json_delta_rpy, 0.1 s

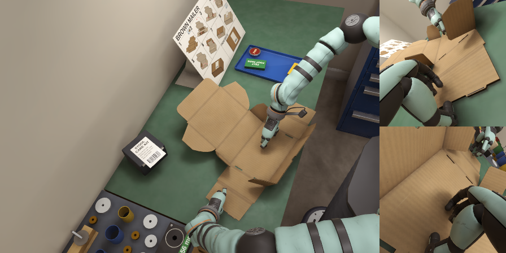R 445 -48 4, -2 -11 -99, 18 98 -11, 29, tips 13 11 90, 13 67 91, 6 37 62. L 479 252 3, 7 -27 -96, -23 93 -28, 16, tips 12 -19 90, 14 -59 91, 5 -37 62. Base. Camera 248 565 996, 41 -43 -81, -83 -54 -13

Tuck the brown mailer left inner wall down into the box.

{"right": {"grip": 0.39}, "left": {"position": {"x": -0.2, "y": -0.2, "z": 5.3}, "rotation": {"roll": -4.2, "pitch": -1.1, "yaw": 0.0}, "grip": 0.18}}
